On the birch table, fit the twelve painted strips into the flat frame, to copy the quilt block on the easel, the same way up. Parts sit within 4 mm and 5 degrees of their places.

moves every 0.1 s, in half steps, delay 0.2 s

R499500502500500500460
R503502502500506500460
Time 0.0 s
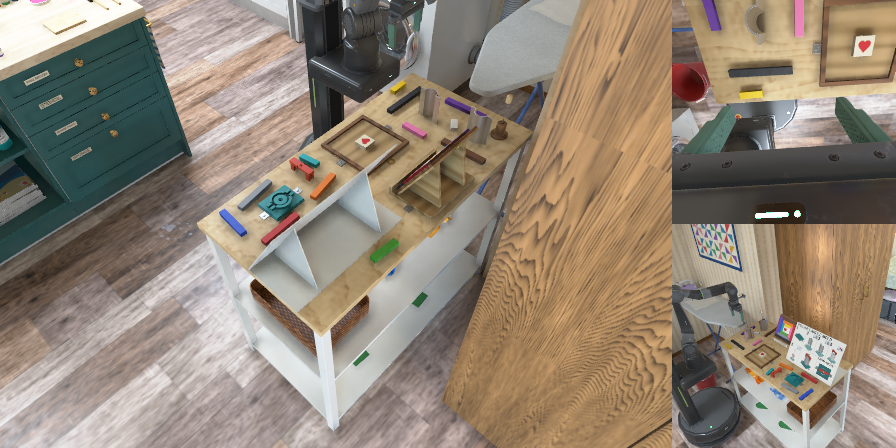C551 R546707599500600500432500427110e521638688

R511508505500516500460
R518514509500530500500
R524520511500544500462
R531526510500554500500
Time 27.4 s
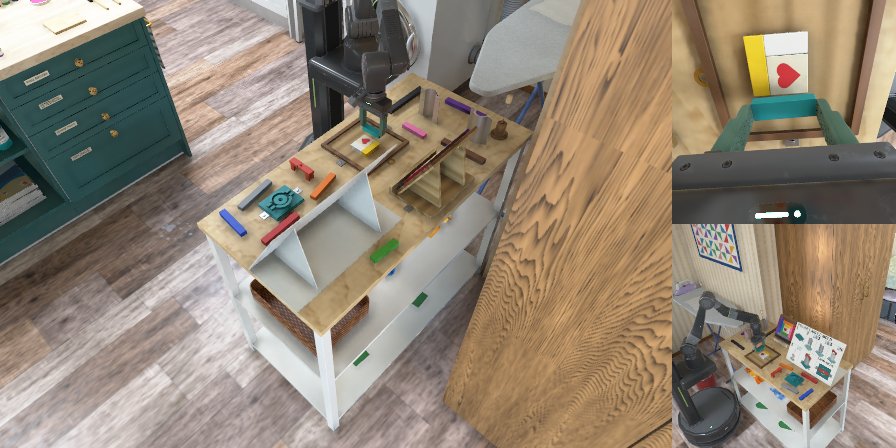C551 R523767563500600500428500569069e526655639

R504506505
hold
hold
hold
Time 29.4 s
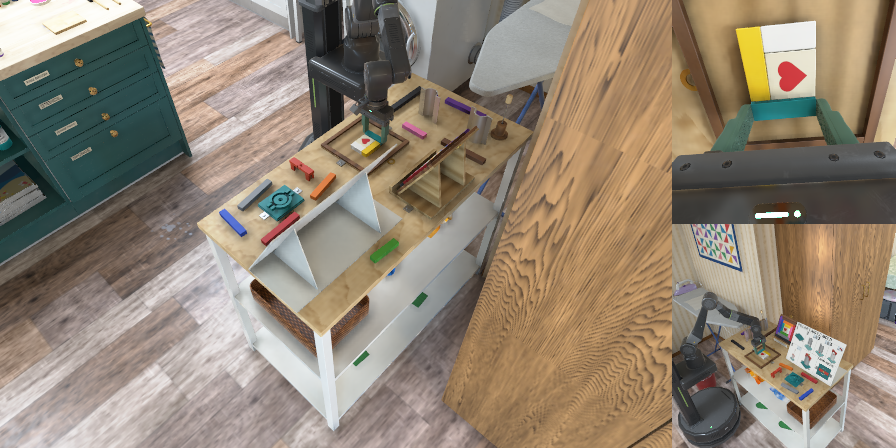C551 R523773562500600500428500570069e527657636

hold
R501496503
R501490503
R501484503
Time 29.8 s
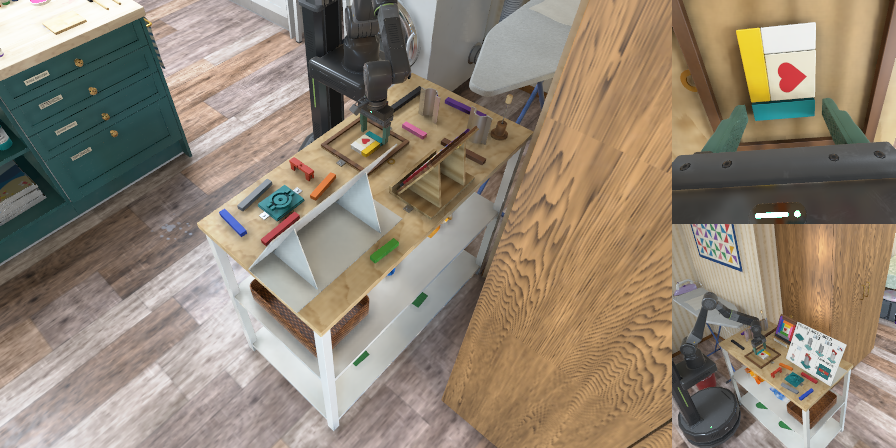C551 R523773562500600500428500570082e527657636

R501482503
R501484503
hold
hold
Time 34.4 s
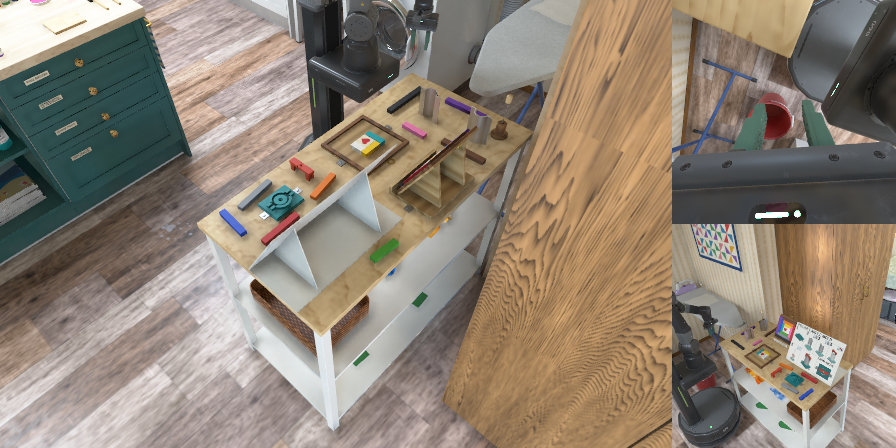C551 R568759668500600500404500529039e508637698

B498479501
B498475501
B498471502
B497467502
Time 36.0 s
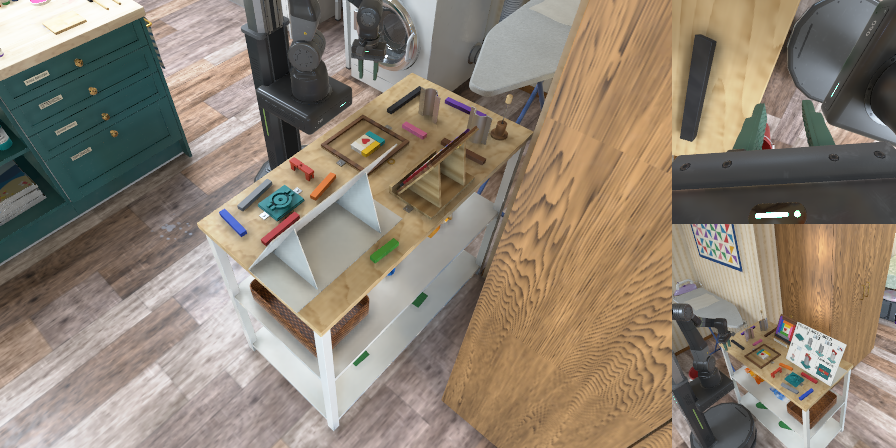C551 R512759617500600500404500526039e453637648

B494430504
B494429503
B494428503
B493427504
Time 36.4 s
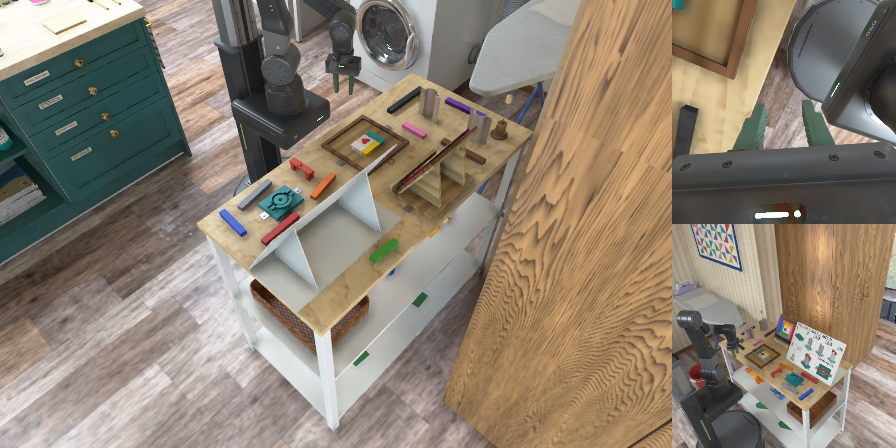C551 R490759596500600500403500525039e431637626

B493426504
B493426504
B494426504
B494426504
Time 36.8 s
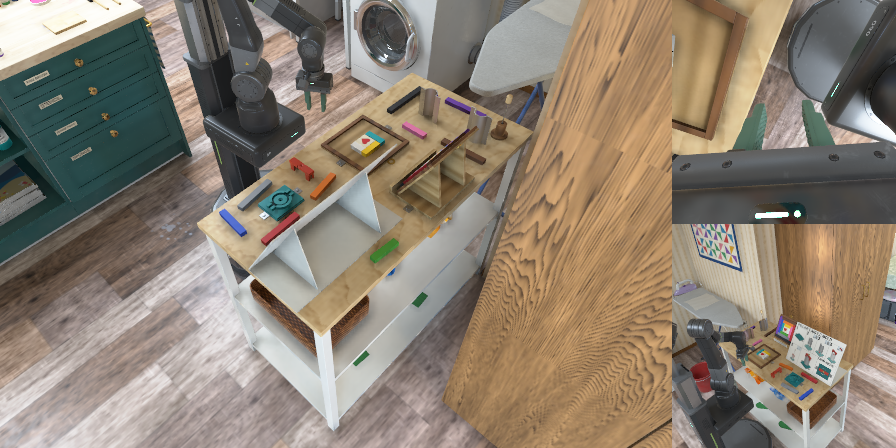C551 R469759576500600500403500524039e407637604

B494426504
B493427504
B493428504
B494429503
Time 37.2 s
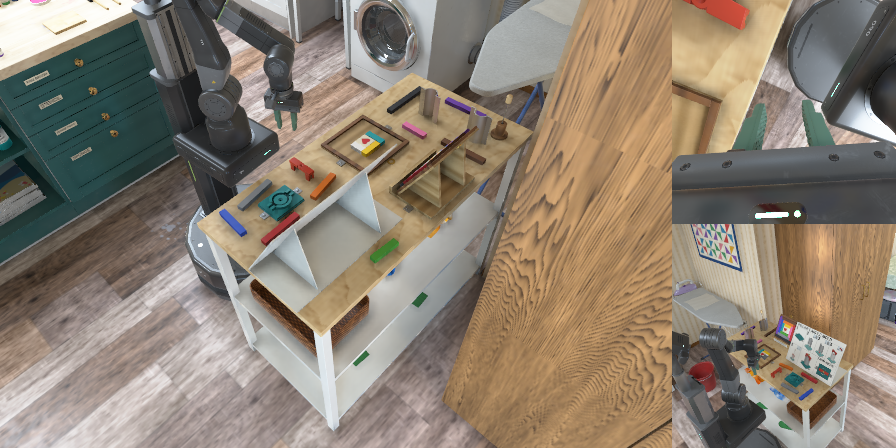C551 R447759554500600500403500523039e384637580

B494430503
B494432504
B494434504
B495436503
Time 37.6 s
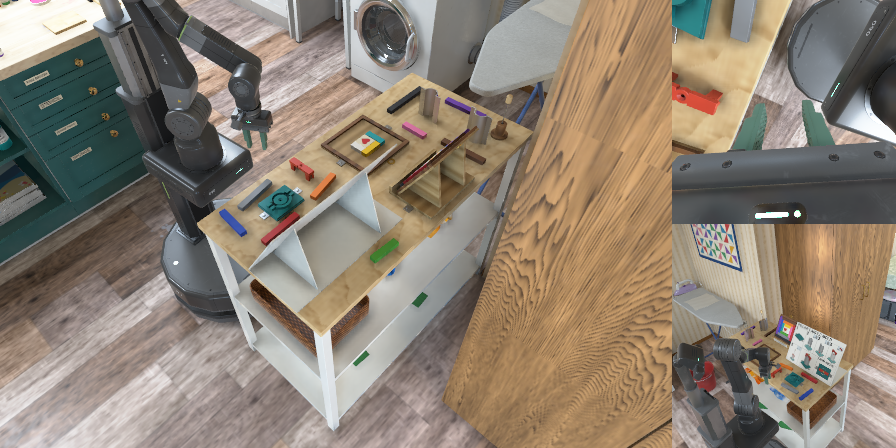C551 R425759532500600500402500522039e363637558

B495438503
B495440503
B494443503
B495446503
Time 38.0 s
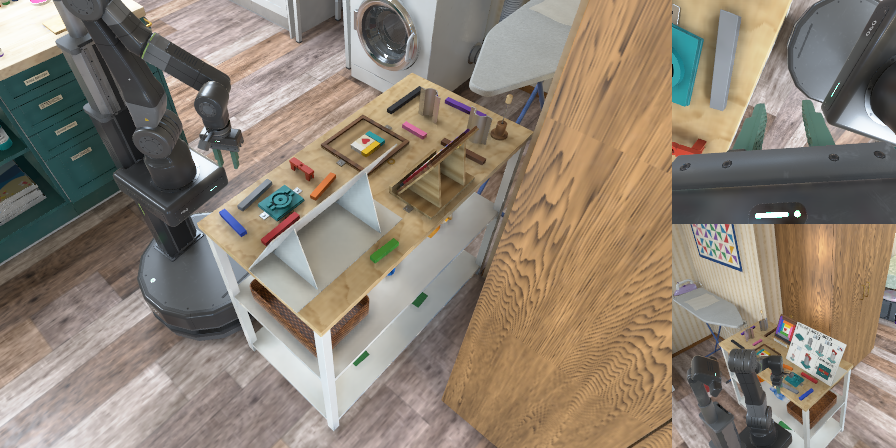C551 R407759513500600500402500521039e344637538

B496449503
B496453502
B496456502
B496459502
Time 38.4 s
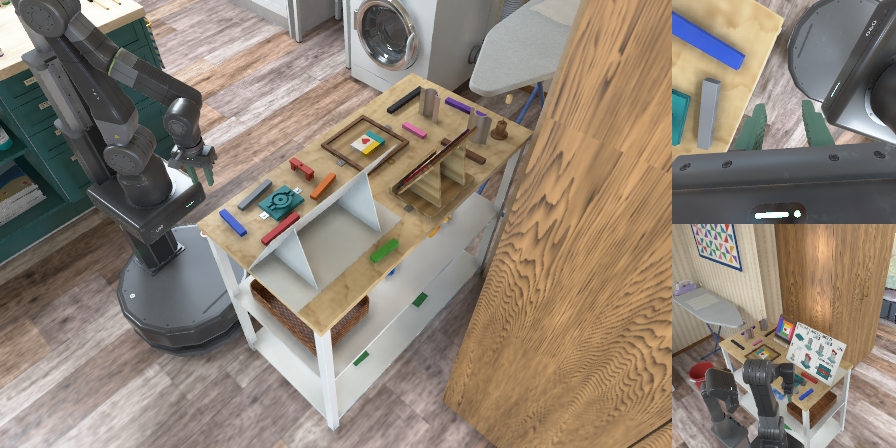C551 R391759497500600500402500520039e328637521

B497463502
B497467502
B497471502
B498474501
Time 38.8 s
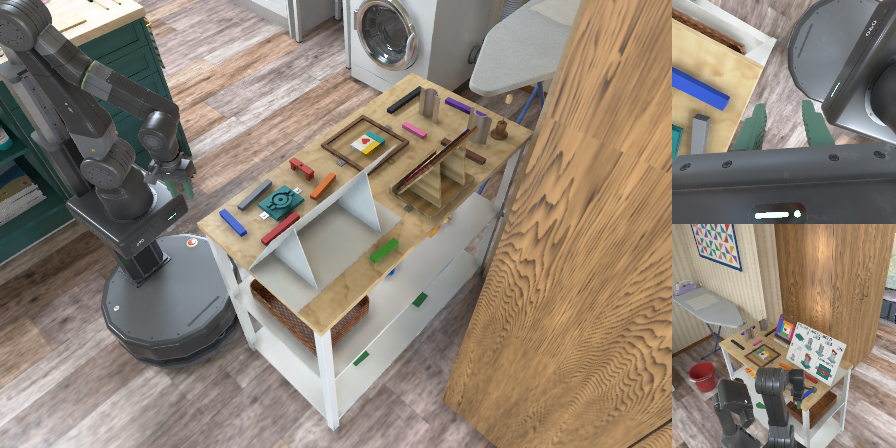C551 R380759485500600500402500520039e317637509

B498478501
B498483501
B499488501
B500492500
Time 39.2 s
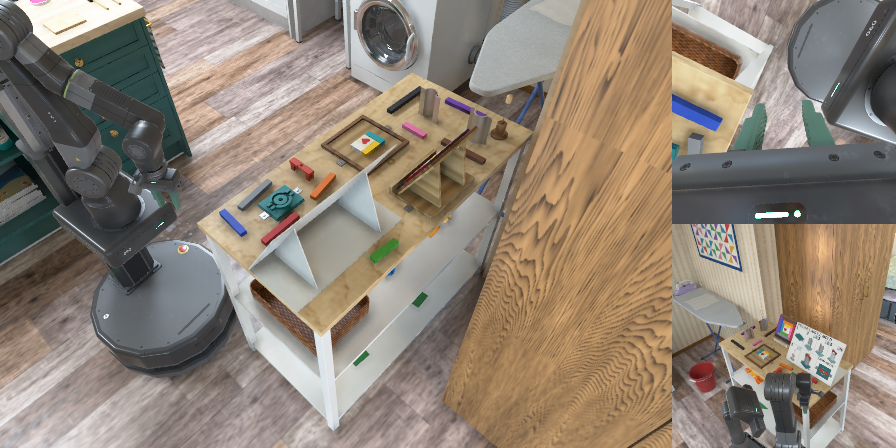C551 R373759478500600500402500519039e310637502

B500496500
B500497501
B503494505
B507489510
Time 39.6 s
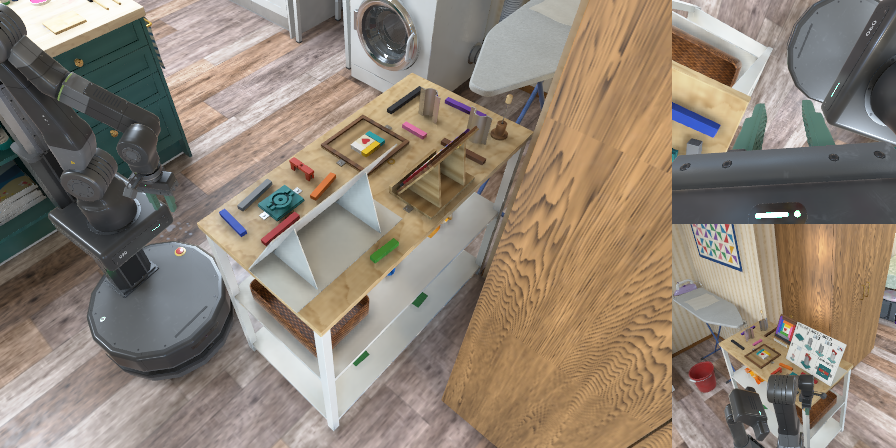C551 R372759476500600500402500519039e308637500

B511483514
B514477518
B517471523
B521467527
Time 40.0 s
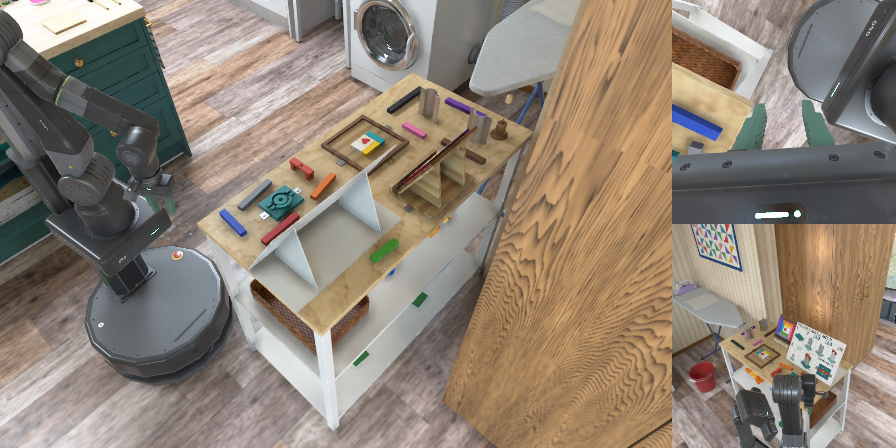C551 R373759470500600499401500514039e308637492

B524463531
B527458534
B529454538
B532451541
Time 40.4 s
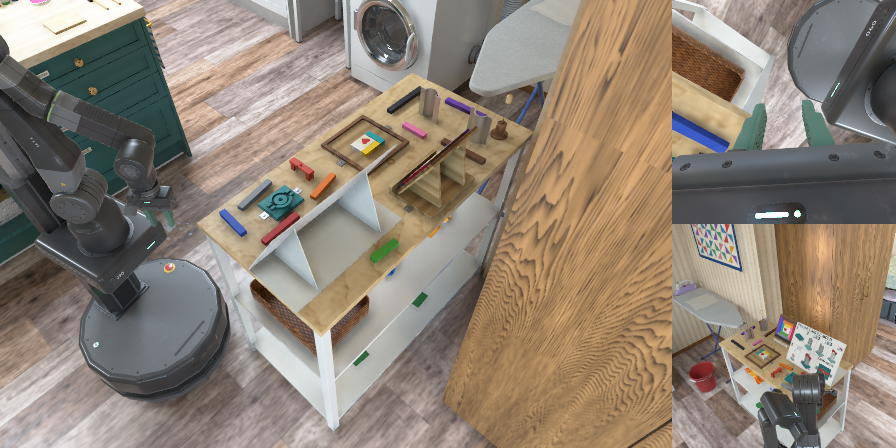C551 R374759458500600499400500506039e308637473

B534448543
B535446545
B537444547
B538442549
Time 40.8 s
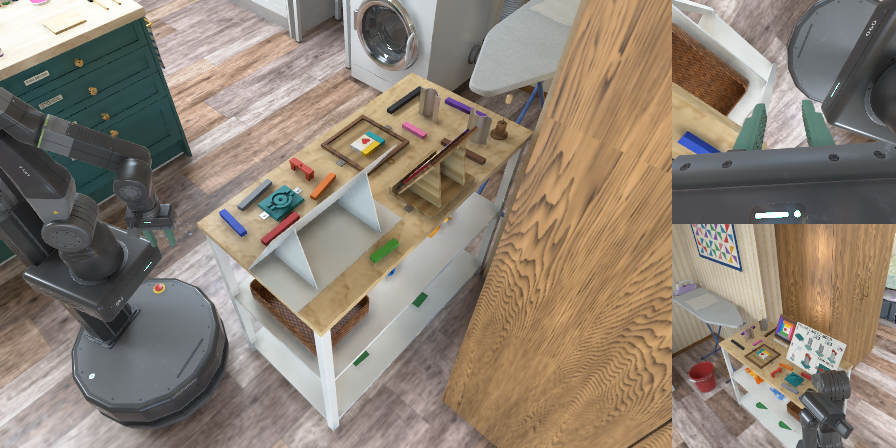C551 R380759438500600500400500491039e312637447

B539440550
B539440550
B539440549
B539441549
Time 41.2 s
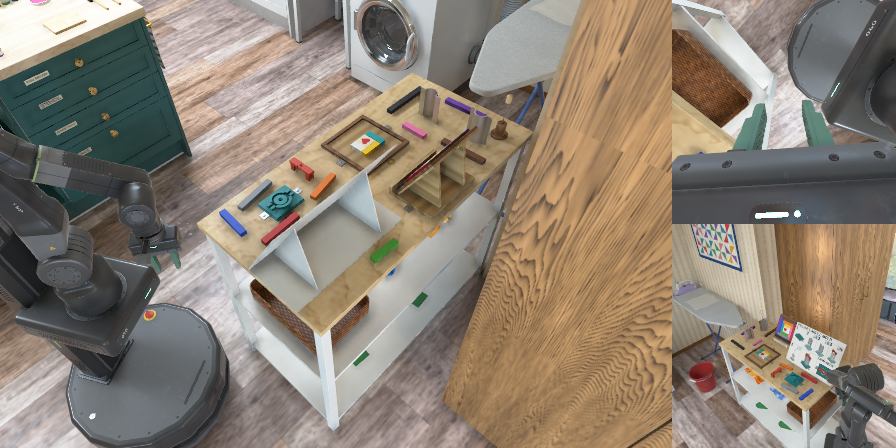C551 R387759421500600500403500477039e320637417

B539442549
B537444547
B535446545
B534448543
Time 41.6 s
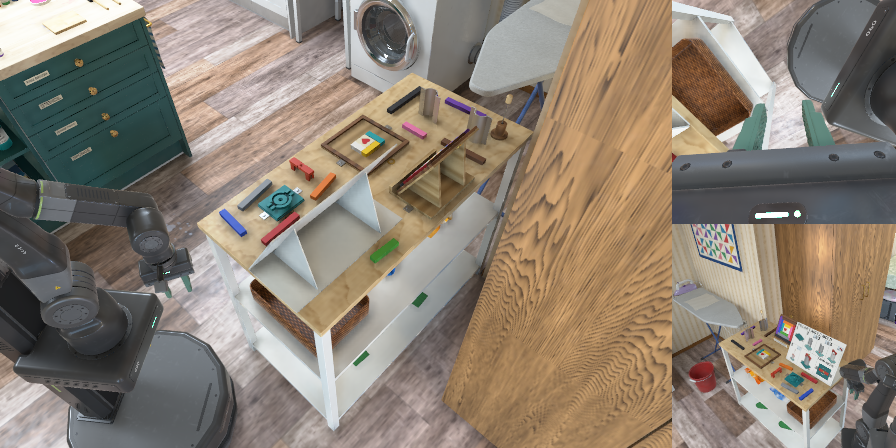C551 R399759404500600500407500463039e332637390

B532451541
B529455538
B526459534
B524462531
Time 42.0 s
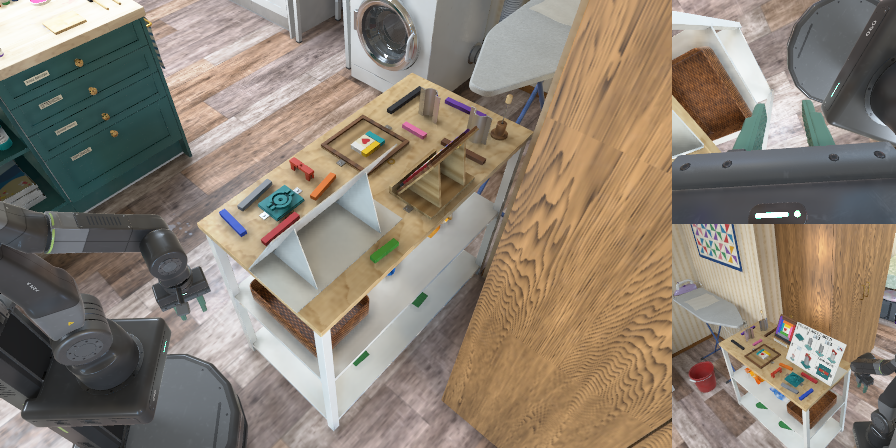C551 R411759389500600500413500451039e346637369

B521467527
B517472523
B513478518
B510483514
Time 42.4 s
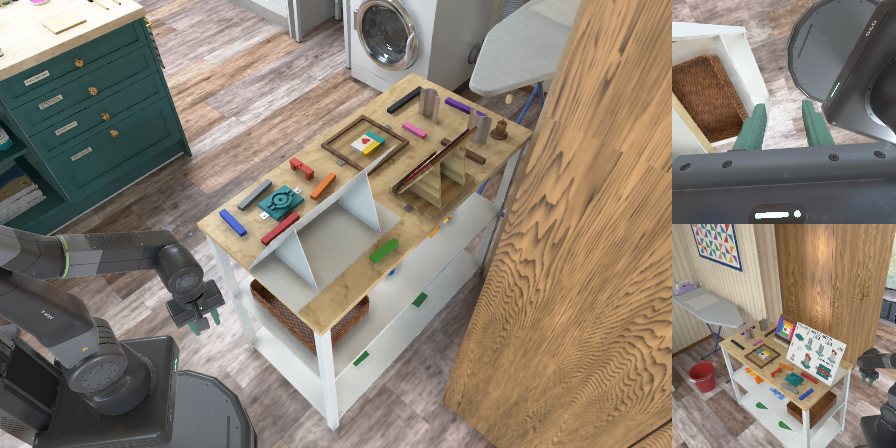C551 R418759383500600500417500444039e356637355

B507489509
B504494505
B502497502
B502496504
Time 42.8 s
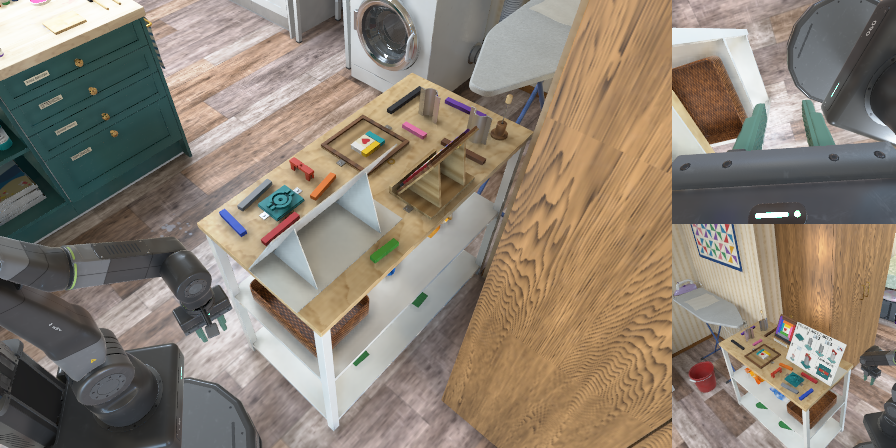C551 R422759380500600500419500442039e360637350

B505492508
B508487513
B511482517
B513478521
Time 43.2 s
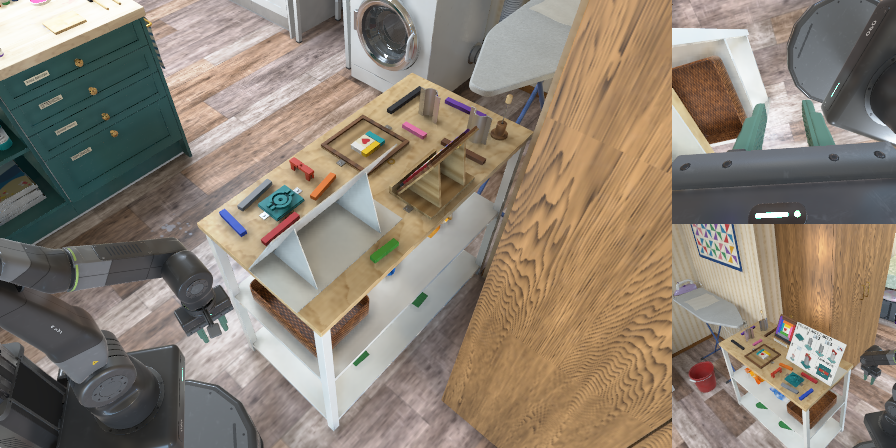C551 R424759378500600499420500439039e363637348

B516475524
B518471528
B521468532
B523464536
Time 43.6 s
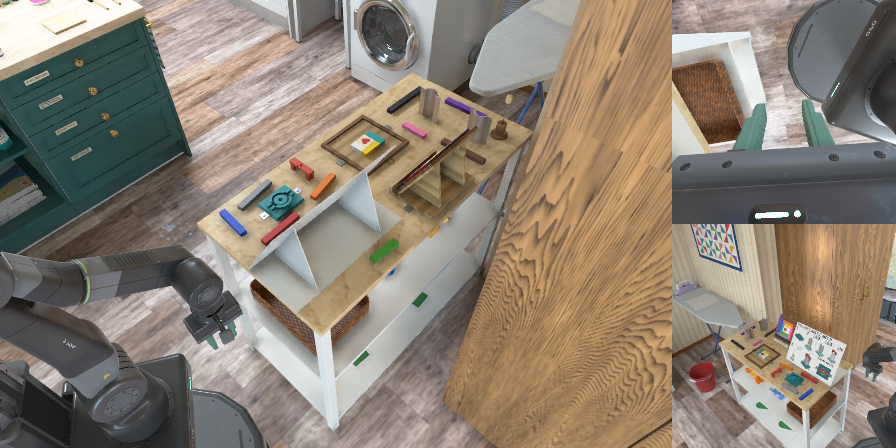C551 R430759375500600499425500434039e372637339

B525461539
B527457542
B530454545
B532452548
